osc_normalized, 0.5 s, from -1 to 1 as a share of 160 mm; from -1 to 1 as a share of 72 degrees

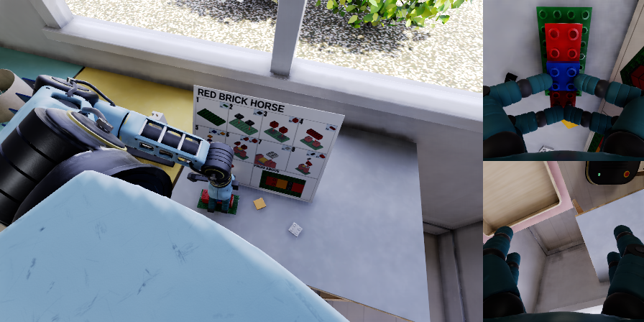R 257 -442 449, 0 0 -100, 0 100 0, 112, tips 19 -66 131, 19 66 131, -19 66 131, -19 -66 131. L 264 253 48, -2 0 -100, 87 49 -1, 20, tips 19 17 108, 19 -18 109, -19 -5 103, -19 6 103. Base. Head 40 60. Camera 100 41 727, 38 32 -87, 64 -77 0

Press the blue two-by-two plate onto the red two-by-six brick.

[0.003, 0.001, -0.001, 0.000, 0.000, 0.000, -1.00, 0.000, 0.000, 0.000, 0.000, 0.000, 0.000, 0.000, 0.000, 0.000, 0.000, 0.000, 0.000, 0.003, 0.003, 0.050, 0.000, 0.000, 0.000, 0.82, 0.000, 0.089, 0.055, 0.000, -0.113, 0.077, 0.000, -0.102, 0.055, 0.000, 0.100, 0.056, 0.000, 0.000, 0.000, 0.000, 0.000]
